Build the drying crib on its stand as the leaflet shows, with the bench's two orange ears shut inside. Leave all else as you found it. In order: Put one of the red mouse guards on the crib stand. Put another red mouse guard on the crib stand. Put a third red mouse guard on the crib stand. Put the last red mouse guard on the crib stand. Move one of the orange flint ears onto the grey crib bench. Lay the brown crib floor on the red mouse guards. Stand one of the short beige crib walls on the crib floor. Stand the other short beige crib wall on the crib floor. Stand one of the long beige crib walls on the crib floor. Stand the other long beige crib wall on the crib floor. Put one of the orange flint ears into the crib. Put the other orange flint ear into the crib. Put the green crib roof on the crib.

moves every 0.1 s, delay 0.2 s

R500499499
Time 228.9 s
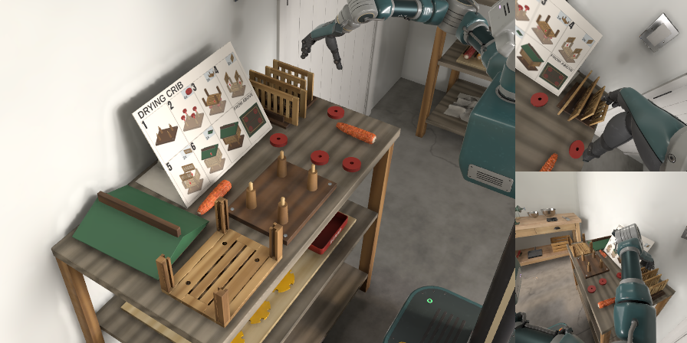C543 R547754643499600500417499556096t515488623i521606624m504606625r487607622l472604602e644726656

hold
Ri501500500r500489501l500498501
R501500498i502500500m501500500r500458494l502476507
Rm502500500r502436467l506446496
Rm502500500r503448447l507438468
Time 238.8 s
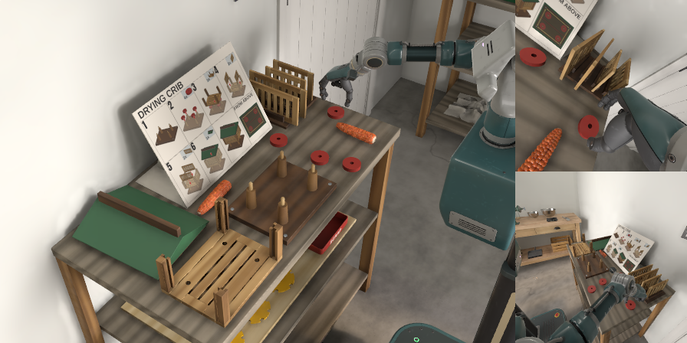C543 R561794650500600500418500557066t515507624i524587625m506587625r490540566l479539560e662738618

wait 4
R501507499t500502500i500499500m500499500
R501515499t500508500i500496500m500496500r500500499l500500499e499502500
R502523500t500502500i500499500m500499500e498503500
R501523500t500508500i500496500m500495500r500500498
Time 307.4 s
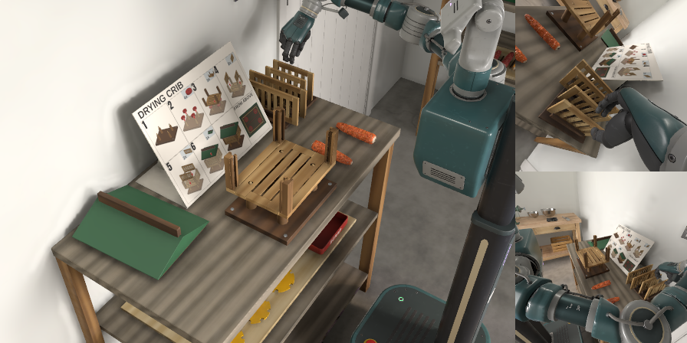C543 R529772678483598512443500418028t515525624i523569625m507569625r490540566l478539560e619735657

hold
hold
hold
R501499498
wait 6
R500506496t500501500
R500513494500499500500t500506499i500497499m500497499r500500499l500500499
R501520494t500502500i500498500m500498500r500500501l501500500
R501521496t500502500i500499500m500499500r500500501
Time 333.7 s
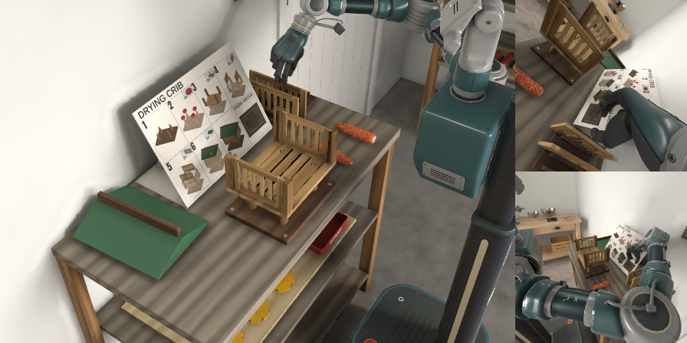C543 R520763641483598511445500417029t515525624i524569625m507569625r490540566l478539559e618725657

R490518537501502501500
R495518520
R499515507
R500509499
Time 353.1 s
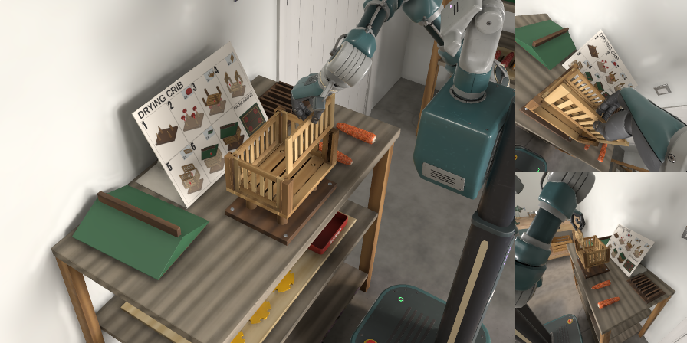C543 R532728541516597517416504555004t516539624i522558624m504558622r490540566l478539560e586667591

hold
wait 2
R501500500
hold
R501500500
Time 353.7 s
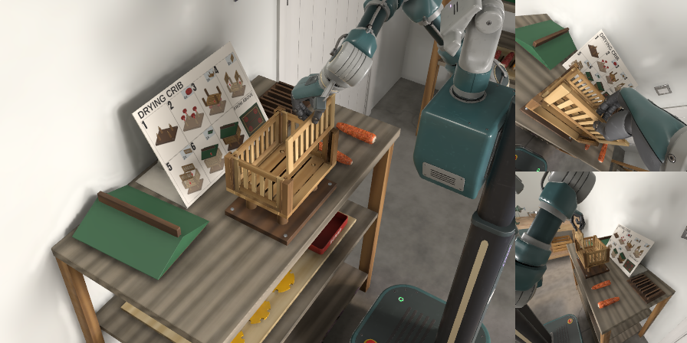C543 R532728541516597517416504554004t516539624i522558624m504558622r490540566l478539560e586667591

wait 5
R501501499
R501503498502500501500
R501505498503499501500
R502505497503499500500
R501505498502499500500
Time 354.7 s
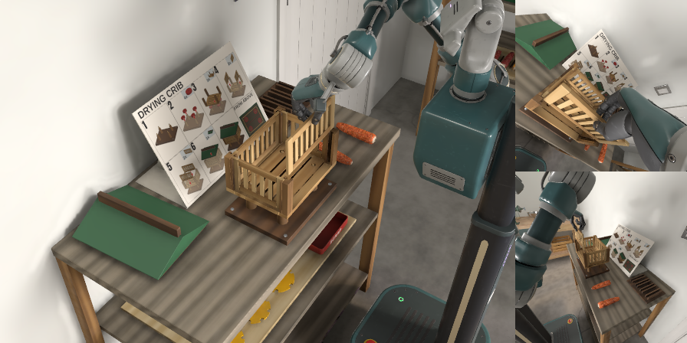C543 R532729541515597519416502554004t516539624i522558624m504558622r490540567l478539560e586667590

R501505499
R501505500
R501505499
R501505498
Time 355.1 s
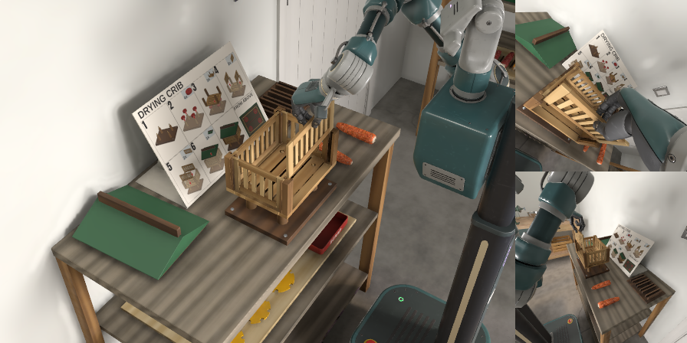C543 R532731540515597521415501553004t516539624i522558624m504558622r490540567l478539560e585668589

R500505497
R500504498
R501504499499500501500
R502504501
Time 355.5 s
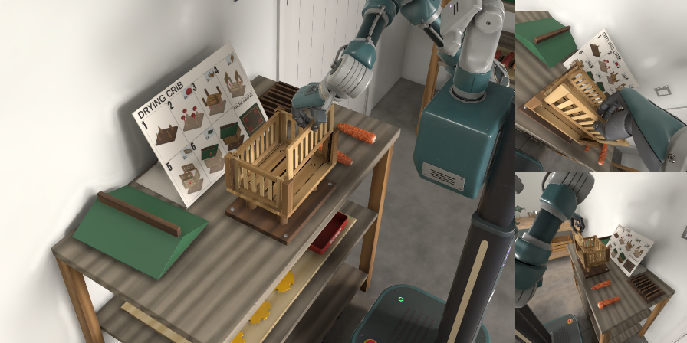C543 R532733540515597521415501553004t516539624i522558624m504558622r490540567l478539560e584669588

R503505502498500501500
R502504501498500501500
hold
hold
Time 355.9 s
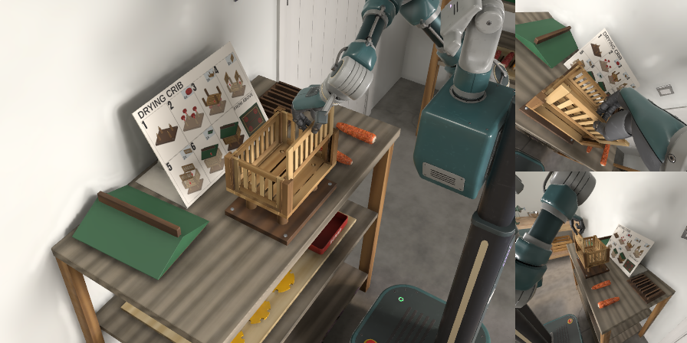C543 R532735540514597519415502553004t516539624i522558624m504558622r490540567l478539560e584669590

hold
R501505500
R501512500
R502523500499500501500
R502530500e485518507
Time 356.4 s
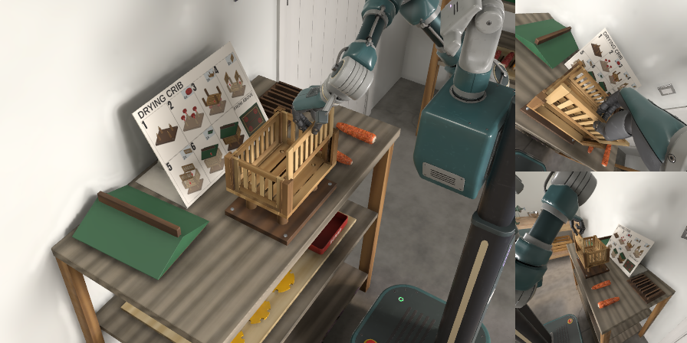C543 R532736540513597518415501553004t516539624i522558624m504558622r490540566l478539560e583670591

R502535501499500501500e480526509
R502535501499500501500e477532511
R502531500499500501500e479532511
R502525499e482530509
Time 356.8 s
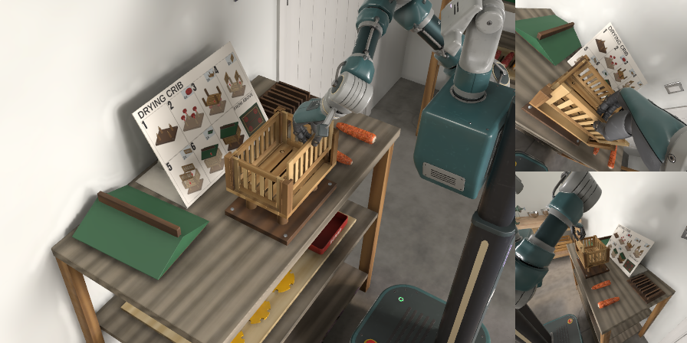C543 R532749541512598517415501553004t516539624i522558624m504558622r490540567l478539560e576679594

R502518499e489520505
R501511500
R501505500
hold
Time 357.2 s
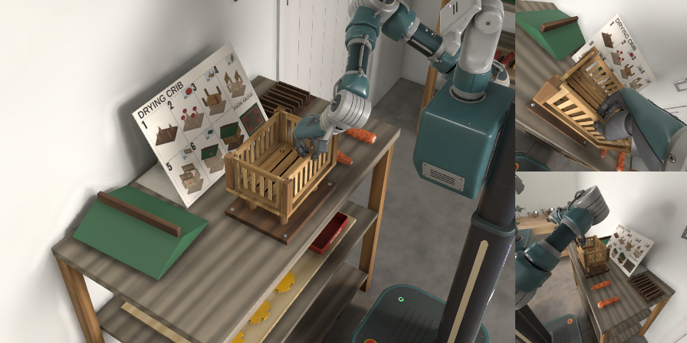C543 R533758541512598516415501553004t516539624i522558624m504558622r490540567l478539560e571687596

R501500500499500500500
R501500500
hold
Rt500505498i500498499m500498499
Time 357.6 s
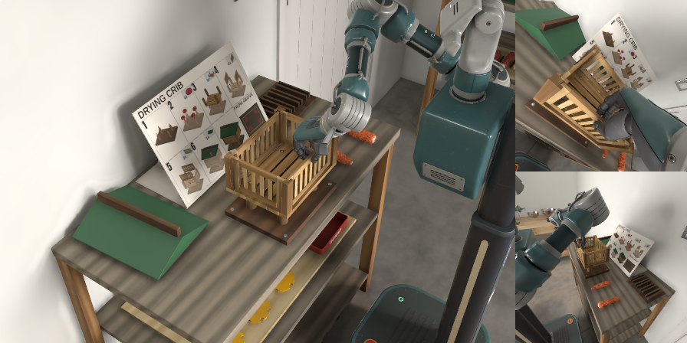C543 R532759541511598515415501553004t516539624i522558624m504558622r490540566l478539560e571688596

Rt500501500i500499500m500500501
R501499499t500499500i500501500m500501500
Rt500499500i500502500m500502500
R501494499t500498500i500503500m500503500
R501486500t500497500i500503500m500503500
R502475507500497500500t500488500i500510501m500510501
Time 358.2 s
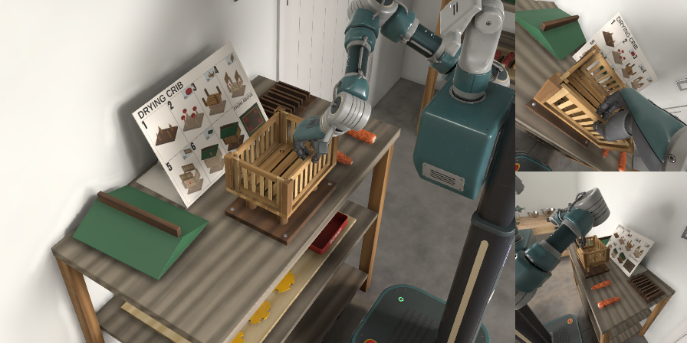C543 R533759541512598515415502553007t516537624i522560624m504559622r490540567l478539560e571687596

R504466520499490500500t500483500i501516501m501516502
R508469539497482500500t499480500i501519501m501520502
R511482556496474500500i501512500m502513501
R514495566495469500500i501504500m501505501e552521591
